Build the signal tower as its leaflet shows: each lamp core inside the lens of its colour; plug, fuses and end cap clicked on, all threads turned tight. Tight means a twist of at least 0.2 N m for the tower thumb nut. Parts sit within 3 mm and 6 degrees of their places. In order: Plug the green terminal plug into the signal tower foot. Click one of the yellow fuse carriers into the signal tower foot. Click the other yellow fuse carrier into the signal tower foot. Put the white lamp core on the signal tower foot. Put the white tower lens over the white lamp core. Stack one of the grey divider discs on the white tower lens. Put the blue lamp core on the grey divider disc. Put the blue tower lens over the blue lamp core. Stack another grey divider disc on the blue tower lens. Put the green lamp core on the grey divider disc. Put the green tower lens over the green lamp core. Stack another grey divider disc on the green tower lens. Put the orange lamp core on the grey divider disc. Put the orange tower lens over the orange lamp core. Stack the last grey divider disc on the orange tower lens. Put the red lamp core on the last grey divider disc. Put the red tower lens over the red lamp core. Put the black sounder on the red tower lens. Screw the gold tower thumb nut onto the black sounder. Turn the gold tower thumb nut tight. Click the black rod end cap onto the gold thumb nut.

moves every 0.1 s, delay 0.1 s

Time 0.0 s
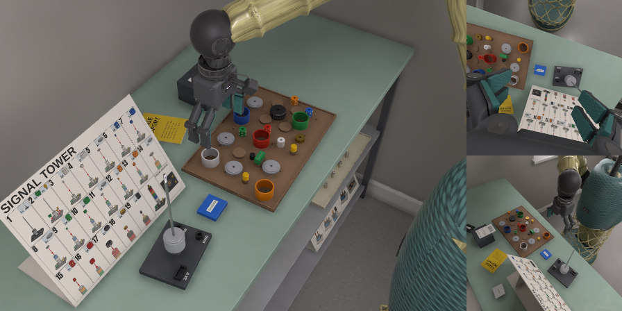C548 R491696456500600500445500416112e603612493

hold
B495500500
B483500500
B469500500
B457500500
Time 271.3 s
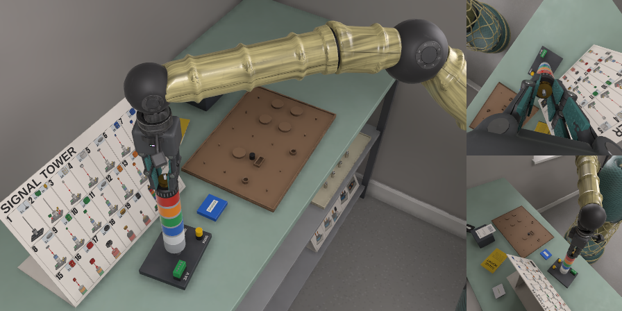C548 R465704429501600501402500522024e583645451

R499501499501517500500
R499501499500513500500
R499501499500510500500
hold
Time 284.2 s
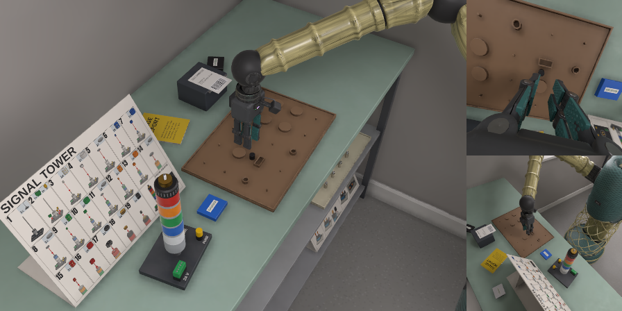C548 R510759508500600500446500416028e623662524

R501511500
hold
hold
hold
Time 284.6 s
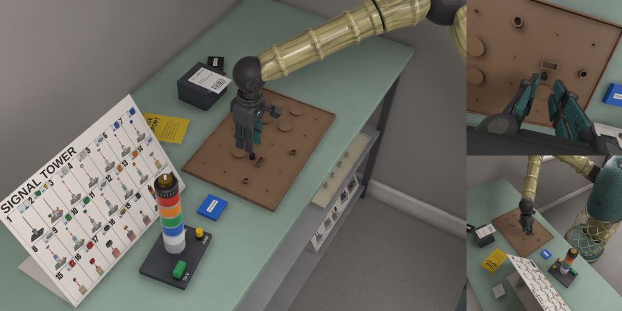C548 R510761508500600500446500416028e622663524

hold
hold
R499499499
R499499499
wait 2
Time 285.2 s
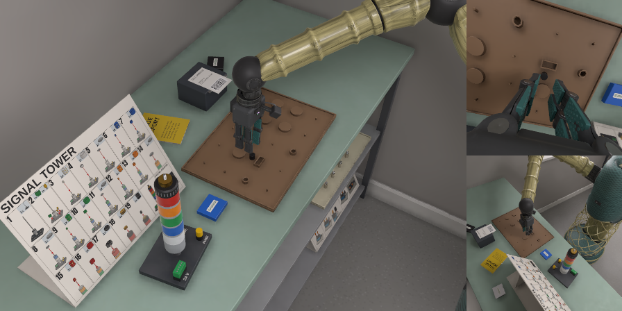C548 R510761508500600500446500416028e622663524

R500506501
R500514503
R500519503e498510505
R500520502
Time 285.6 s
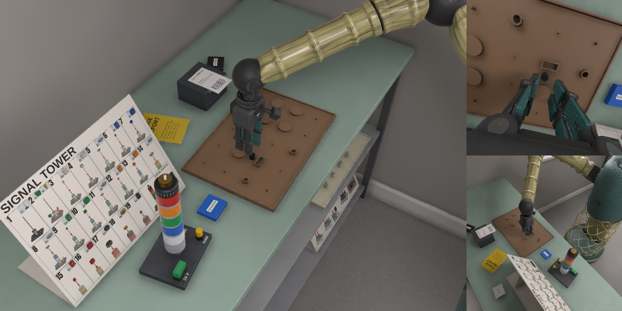C548 R510765509500600500446500416028e621665525

R500517501
R500511499
R500505499
hold
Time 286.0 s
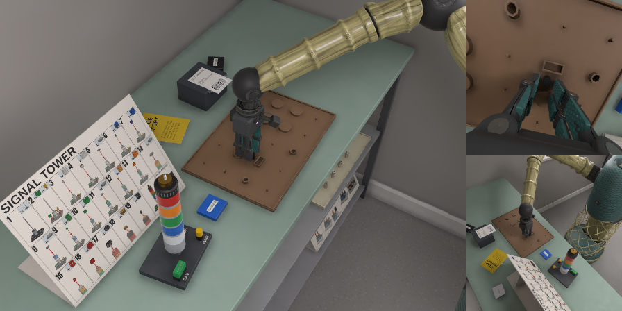C548 R510772509500600500446500416028e620667525

hold
R501500500500500501480
hold
hold
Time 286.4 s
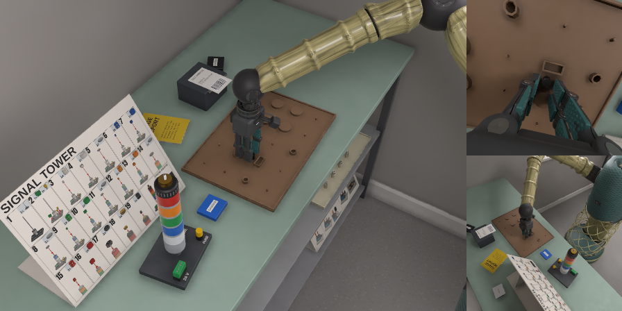C548 R510772509499600500446500416021e620667526

hold
hold
hold
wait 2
R500491499
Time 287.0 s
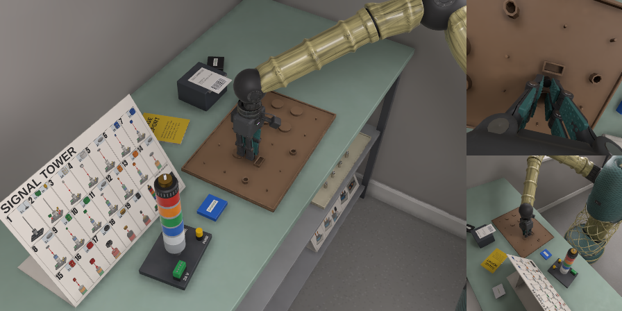C548 R510772509499600500446500416015e620667526

R500480499
R499468498e506489497
R496461495500499499500e505488495
R491461485500497499500e497487490
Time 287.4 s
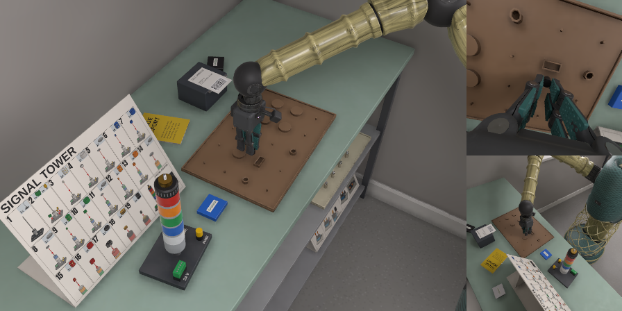C548 R510762509499600500446500416015e622662524

R485465475500496500500
R480467468500495500500
R478467464500495500500e481489478
R477467463500495500500e480491478
